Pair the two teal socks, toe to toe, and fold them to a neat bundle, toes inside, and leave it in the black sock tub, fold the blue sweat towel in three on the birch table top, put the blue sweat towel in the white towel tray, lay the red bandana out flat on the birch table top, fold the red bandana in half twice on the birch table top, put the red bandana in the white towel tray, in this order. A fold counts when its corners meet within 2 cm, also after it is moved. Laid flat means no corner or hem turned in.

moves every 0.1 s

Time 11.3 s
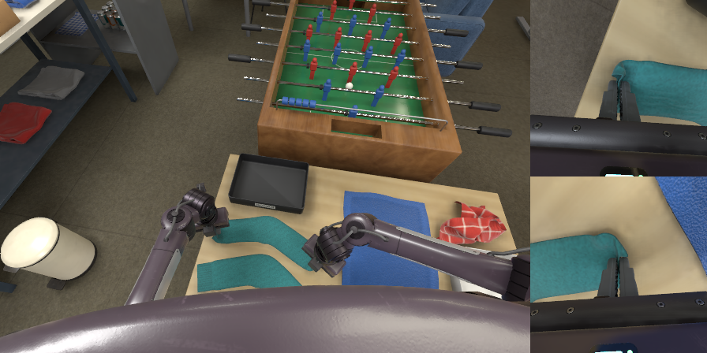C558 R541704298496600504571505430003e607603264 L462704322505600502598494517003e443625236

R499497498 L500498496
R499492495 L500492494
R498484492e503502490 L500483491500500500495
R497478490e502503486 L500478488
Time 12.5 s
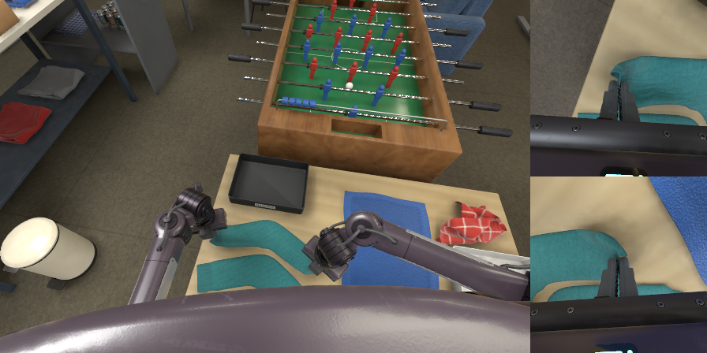C558 R539695293496600504571505429003e608603257 L462695317505600501598495517002e445625228

R499495493e500502493 L499495494
R498490485500501500500e500504485 L497490488
R496487474e502504476 L496487478
R495488464500502500500e503502469 L494488469
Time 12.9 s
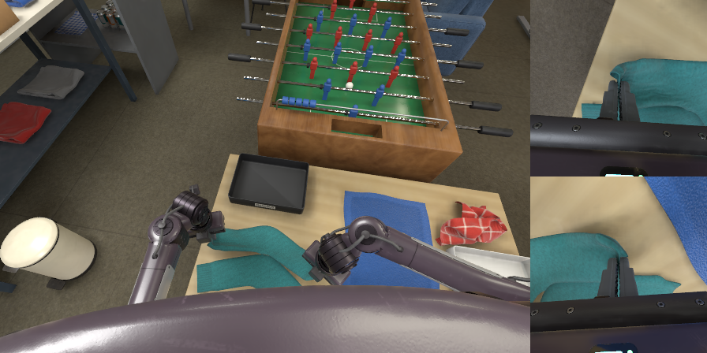C558 R538691287496600503570505429003e609604250 L461691311505600501598494517002e446624222

R494496458e503499464 L494495464500501500500
R494505458500502500500e504495465 L493505464
R494511463e506493476 L493512468
R495515469 L494516473
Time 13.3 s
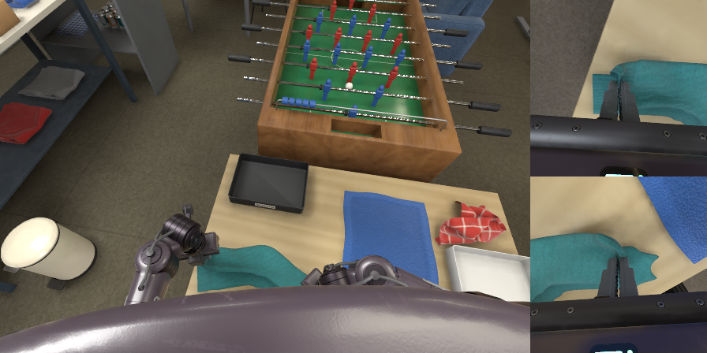C558 R536692270496600503568505427003e611602238 L458692297505600501599494516002e444621210

R497517474501501499500 L495518477499501500500
R497518478501501500523 L496519481500501500524
R498516482500501500500 L497516485
R498511486 L497512487
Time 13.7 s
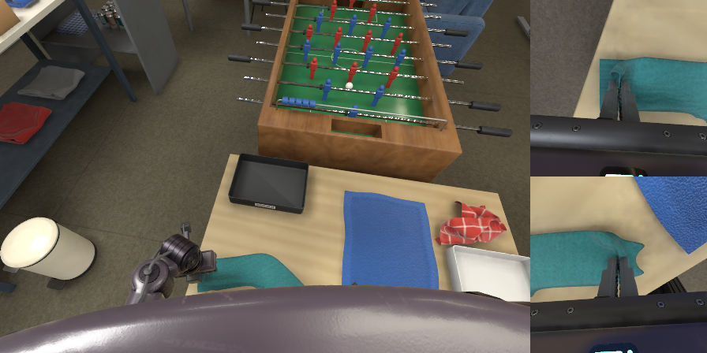C558 R535700260497600503567505426003e612601238 L457700288505600501599495515002e438619204

R499506491 L498505492
R501501495 L498501496
R502498497 L497498499
R501495497 L497495500
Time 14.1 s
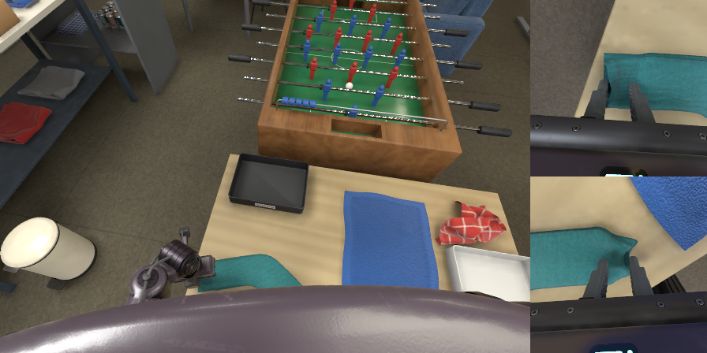C558 R535701257497600504567505426026e613601239 L456701287505600501599495515026e437618203

R501488497 L498488499
R501482498 L498482499
R500482499 L499482499
R500486499 L500486499
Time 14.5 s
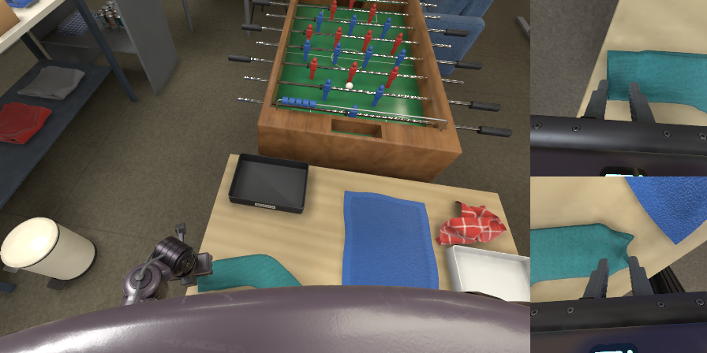C558 R536695257497600504567505426026e615598238 L455695287505600501599494515026e441618201

R500492499 L500492499
hold
hold
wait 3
L500500500
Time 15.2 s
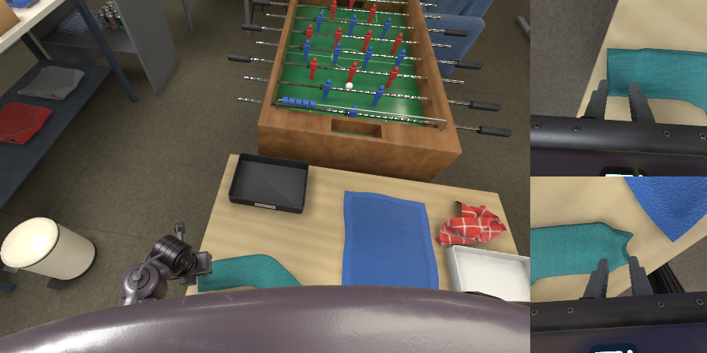C558 R536693257497600504567505426026e616598237 L455693287505600501599495515026e442617200

hold
hold
hold
R499502499500500500510 L499502499500500500510
R499505499501500500518 L498505499500500500518
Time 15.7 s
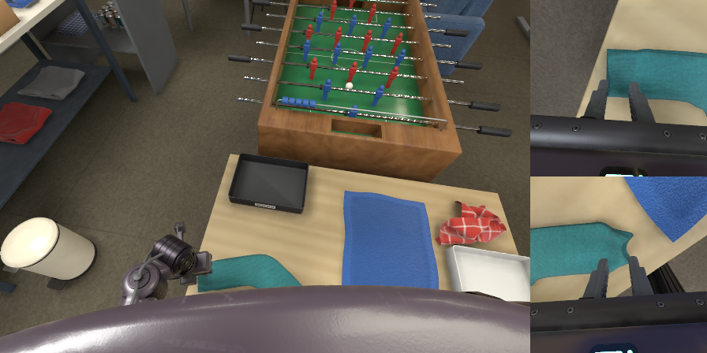C558 R536693257497600503567505426026e615598237 L455693287505600501599495515026e442618200

R500509499501500501500 L498509499500500499500
R501512499e499501506 L497512499
R500514500 L497514499500500499500
R499516499501500500500 L498516499
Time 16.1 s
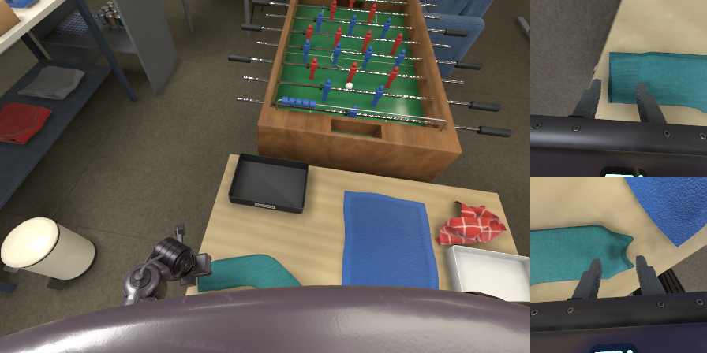C558 R536699257496600504567506426044e614599239 L454699287506600501599493515044e441618202

R499515499 L499516498
R500513499 L499513499
R500509498 L500508499
R499504499500500501490 L501504499500500500489
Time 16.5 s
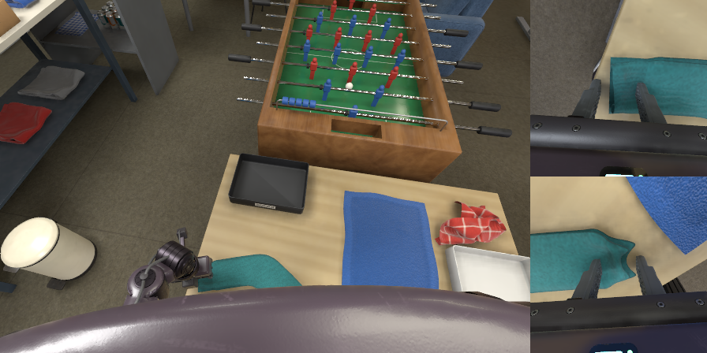C558 R536704257496600505567507426044e613601240 L454704287507600501599493515044e439619203

R498502501 L503503499
R496502504500500500480 L506503500500500500479
R495502506 L508503500
R497502504499500499490 L508503500500500499468
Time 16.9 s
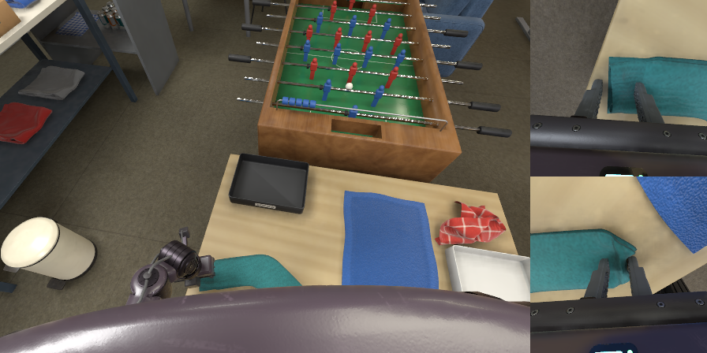C558 R534704259495600506567507426024e612602240 L456704288507600501599493515033e438619204

R497502504499500499490 L506503499
R497502504500500499492 L505503498500500501490
R497502504500500500493 L504503498500500501494
R498503503 L503503499499500500495
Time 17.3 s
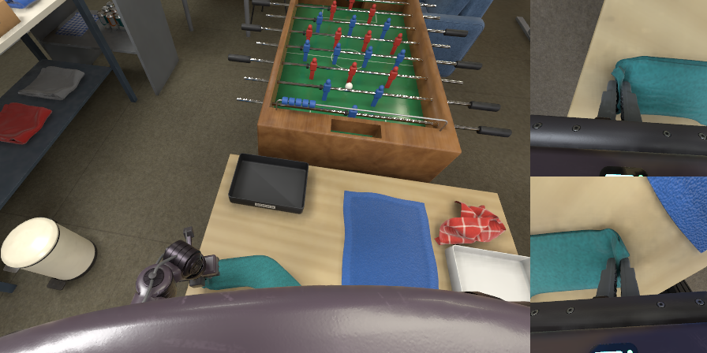C558 R532704260495600505567507426005e610603240 L458704288507600502599493515005e438619205

L502504499
R500502501
R499500502 L501503498
R498497504 L501501498
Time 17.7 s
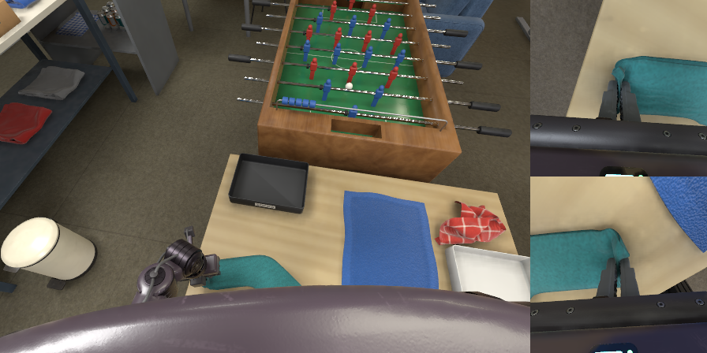C558 R532704261495600505567507426005e610604240 L459704288507600501599493515004e438619205

R495490507 L502497499500500500490
R493483508 L503494499
R493484507 L502493499
R495488504 L501493499
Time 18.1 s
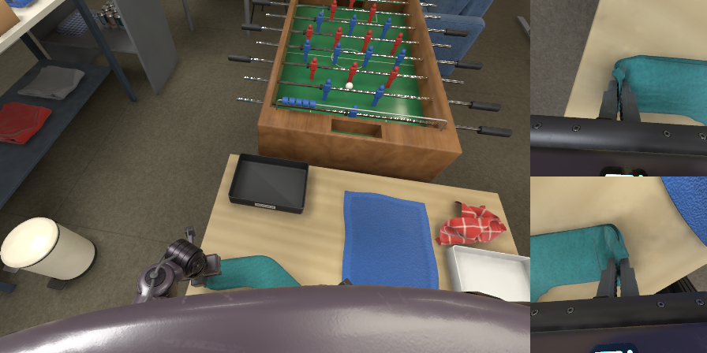C558 R530698264495600505567507426004e609604238 L460702288507600501599493515003e438619204

hold
R499498500
L500500499
hold
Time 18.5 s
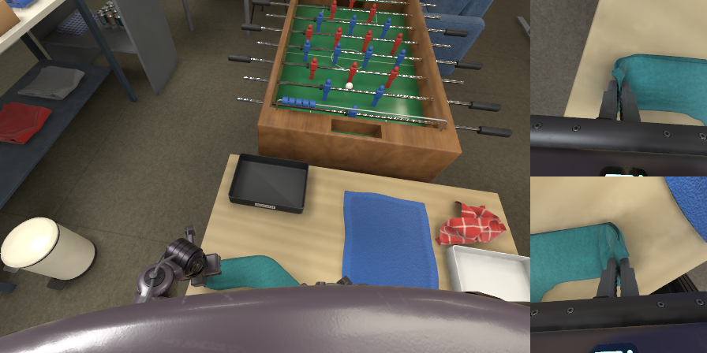C558 R529697264495600505567507426004e609605237 L460701288507600501599493515003e439619204

hold
hold
R493496503500498500500
R485491509500495500500
R475486516500491500500
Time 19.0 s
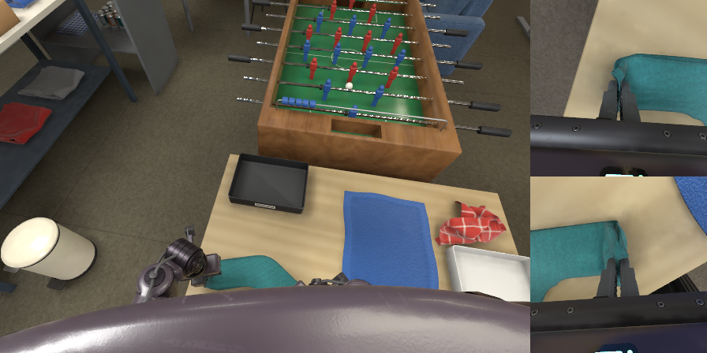C558 R526695266495600504570507428004e606607237 L460701288507600501599493515003e438619204

R467484522500487499500
R465492524500484499500e458528505
R466503524500483500500e462523517
R469510523501485500500e468517522
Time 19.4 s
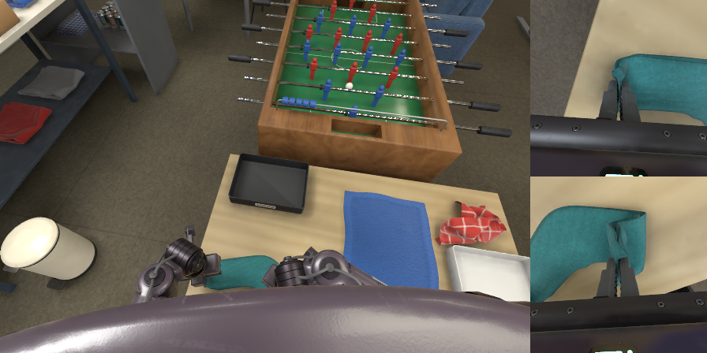C558 R511692277494600503584506446004e590618239 L460701288507600501599493515003e439619204

R472514520500488500500e472512524
R475515515500492500500
R478513511500497501522
R484509507
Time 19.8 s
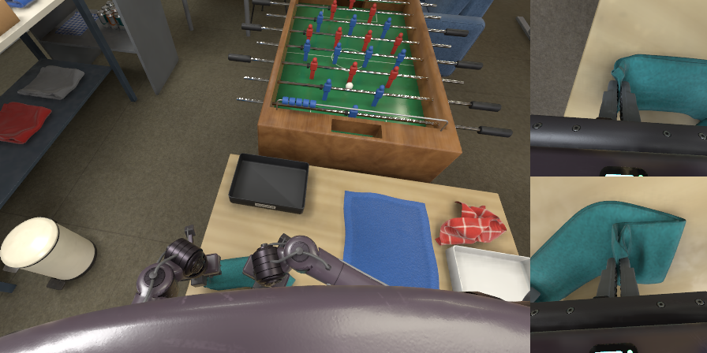C558 R500698284494600502590506457004e579622248 L460701287507600501599493515003e439619203

R489505504501500500500
R494502502
R497499501
R498494500
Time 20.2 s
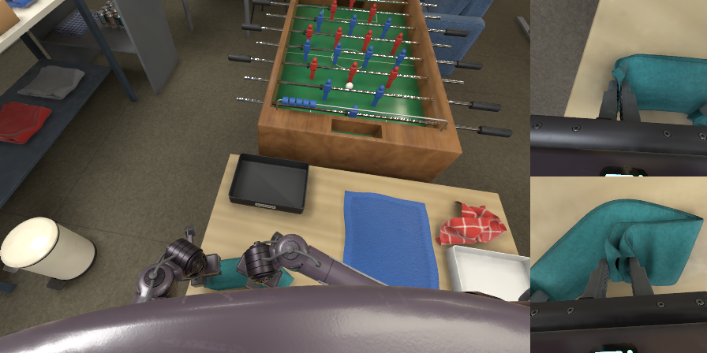C558 R497700286494600503590507457026e576622250 L460701287507600501599493515003e439619203

R499488500
R504481498 L502498499500501500500
R513475493 L504495499
R529476486 L509491498500503500500
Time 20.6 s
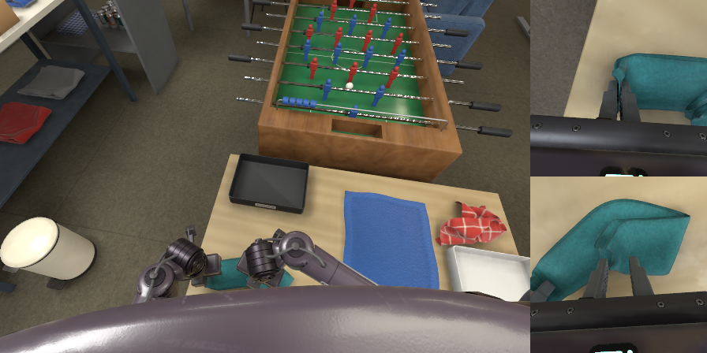C558 R499692284494600503590507457026e576623243 L461700287507600501599493515003e439619203

R544480479500500500514 L513487496500505500500
R553485478e535484467 L518483496500506500500
R558490481500500500528e541478475 L522481496500507500500
R561495488e547472483 L527481496500509500500
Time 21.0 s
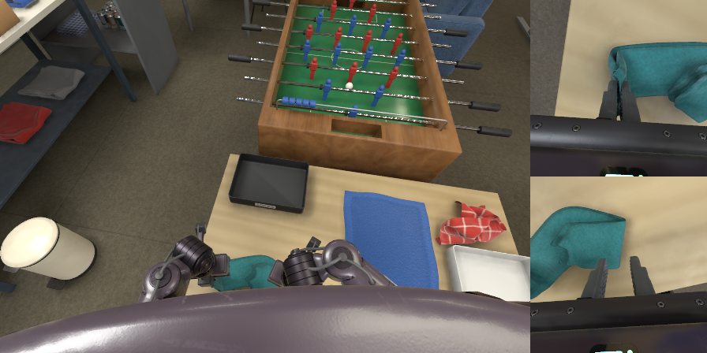C558 R520684277493600503590507457036e592616230 L468693286507600501600493506003e438618203

R562499493500500499522e550465491 L531481495500511500500
R558500495e549460497 L533484494500512500500
R551500494e543459500 L533488495500513500500
R538500494 L535497496500515499500
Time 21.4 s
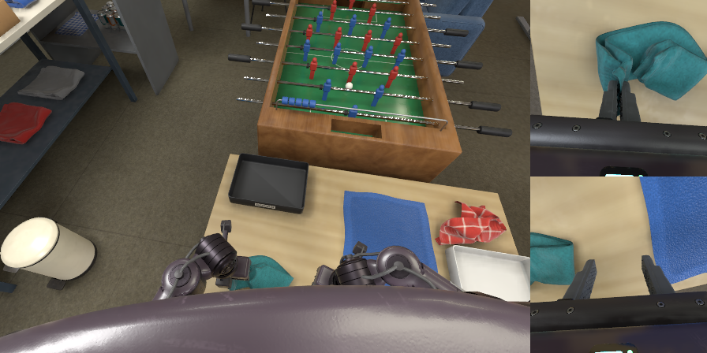C558 R545684274494600503590507457058e612599227 L482686284506600499599494488003e435620207

R524499494500500500500 L536506497500517499500
R516499493 L536512497500518499500
R511500493 L535514496500516500500
R507500495 L532514494500512500500
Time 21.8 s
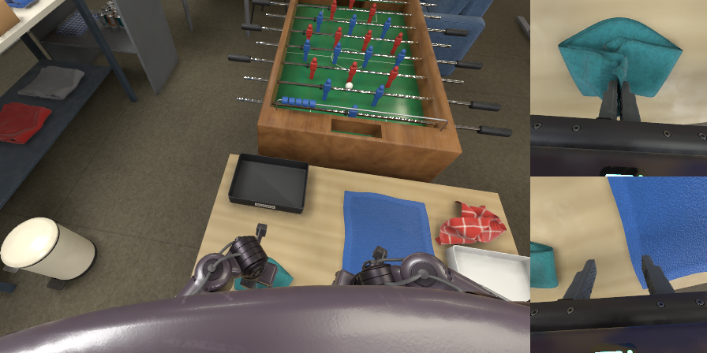C558 R554684272494600503590507457058e620590227 L498691283506600498593494464003e436623218

R504500496 L527514492500507499526
L521513491500503499500
R500499498 L516510491
L510505494
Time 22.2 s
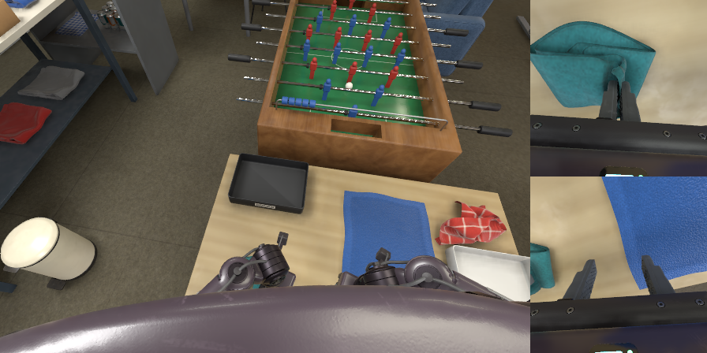C558 R555684271494600503590507457058e620588227 L508697280506600497590494458003e438624225

L505501497
L503498498
L502495498
L500487498
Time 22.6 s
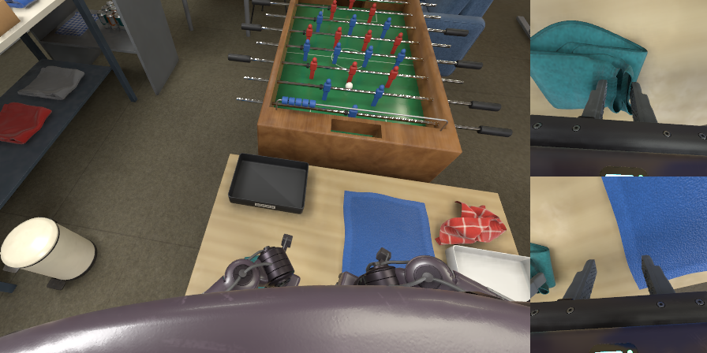C558 R555684271494600503590507457058e621588227 L510696279506600497590493458029e438624225

L496480500
L484477507
L470478513
R498500500 L457481519
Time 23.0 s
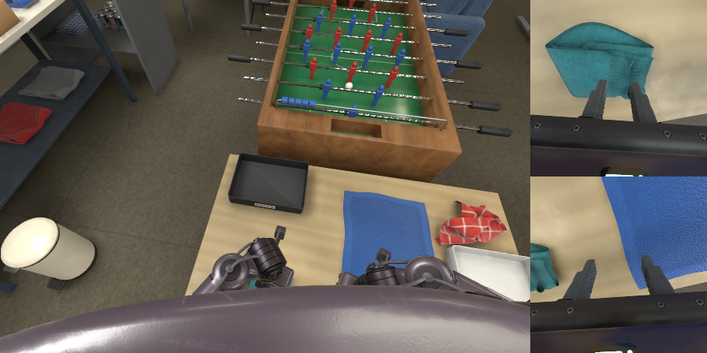C558 R555684271494600503590507457058e620588227 L504687282506600497590493458029e438624220

R494500500 L449485523
R481500502500500501500 L447489521
R466501506501500503500 L449492516
R451501508502500504500 L451495511
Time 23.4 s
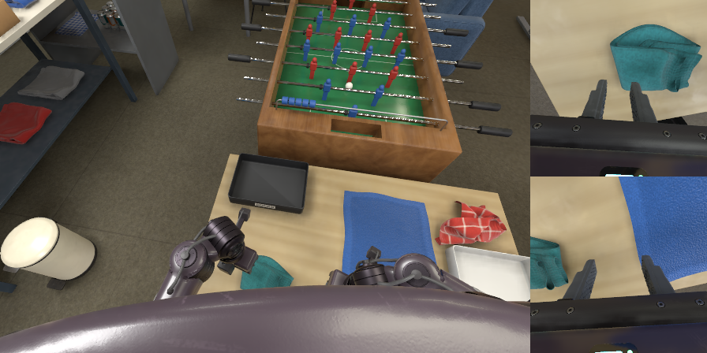C558 R547685272492600503590509457058e615595227 L481682291507600497590493458029e445622211

R441502509502500504500 L453498508
R437502510503500504500 L454498507
R439501511503500504500e468529514 L457498507
R450501508502500504500e474522516 L465498505e517500506
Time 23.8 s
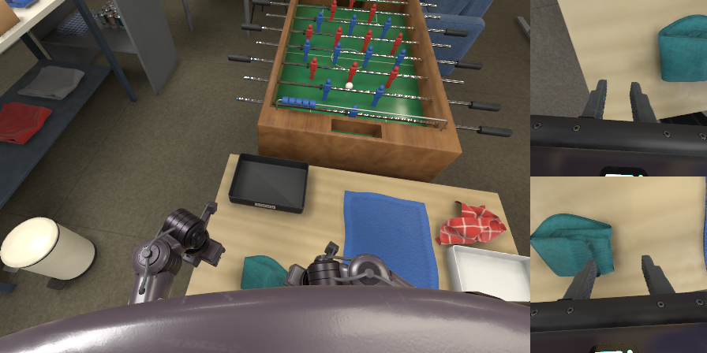C558 R521686277486599507589516458058e600610229 L462681295507600497590493457029e453621209

R464501506501500503500e482514513 L475499503
R482500502501500502500e491506507 L487499501
Re498501502
R500499498
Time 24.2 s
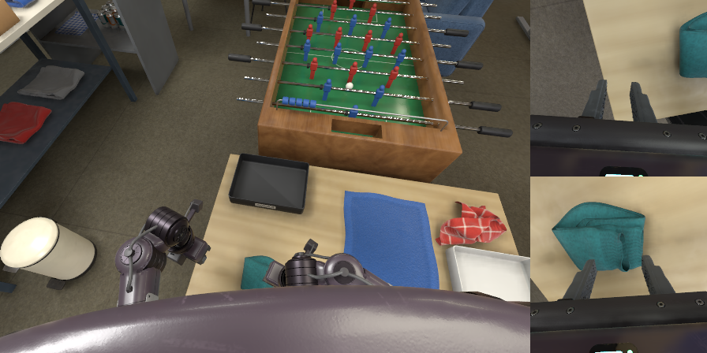C558 R511686278483598508589519458058e596614232 L455681295506600497590493457029e457621210

hold
hold
hold
R500501500
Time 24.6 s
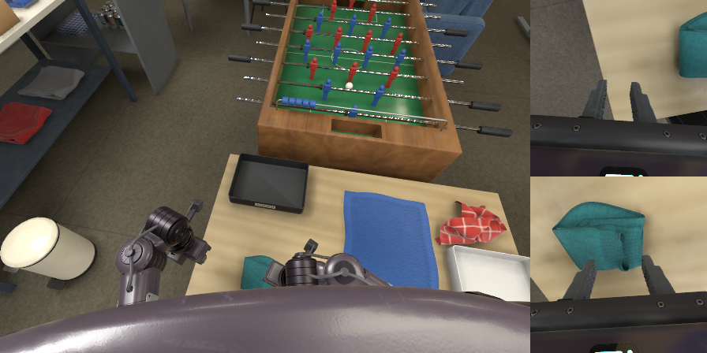C558 R511686279483598508589519458058e595614233 L455681296506600497590493458029e456621210

R501501500
hold
hold
hold
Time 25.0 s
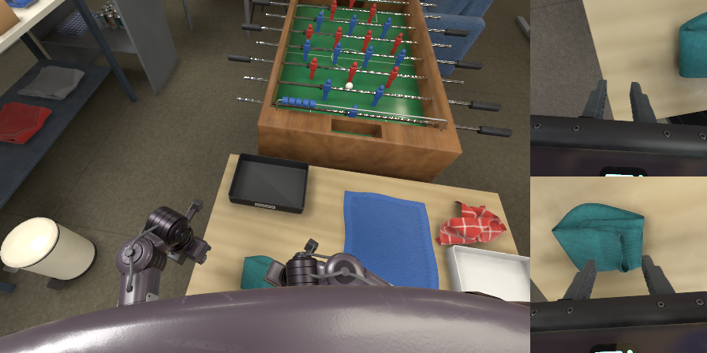C558 R512686279483598508589519458058e596614233 L455681296506600497590493458029e456621210

R500505499500501500506
R501512499500502500507
R502519499500503500500
R503524498500504500500
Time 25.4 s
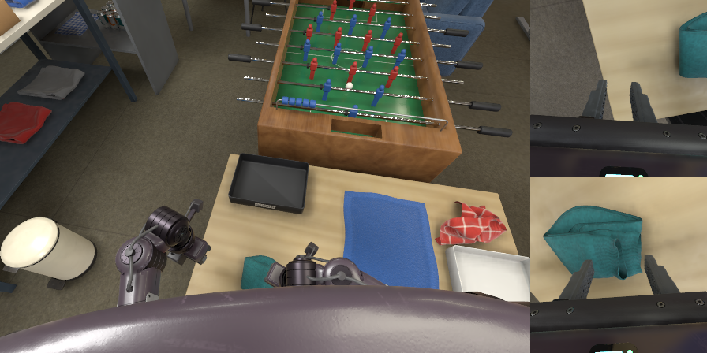C558 R512693279483598508587519455065e597614235 L455681296506600497590493458029e456621210

R503524498500503500500
R502521499
R500517499
R500513499
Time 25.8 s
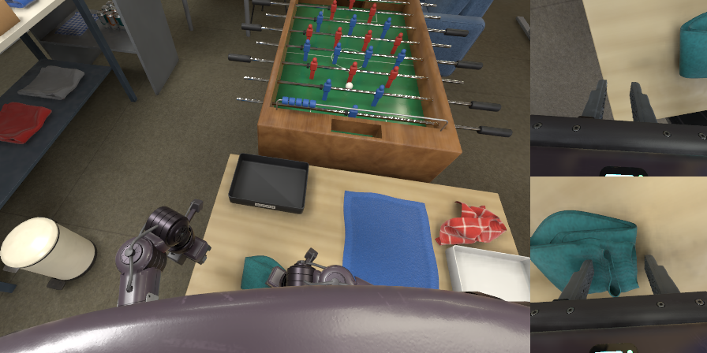C558 R513702278483598509586519453065e596614237 L455681296506600497590493458029e456621210

R500508499e500500506
R499503499500500500487
R498503500
R496502501500500500474
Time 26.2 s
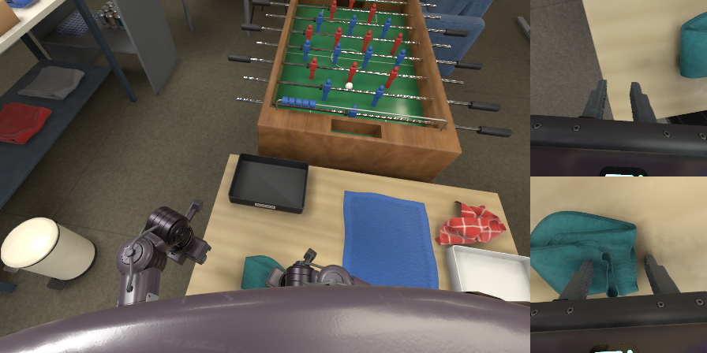C558 R513703279484598509586518453066e596615239 L455681296506600497590493458029e456621211

R494502502
R493502503501500501463
R496501501
R498502500500500500490
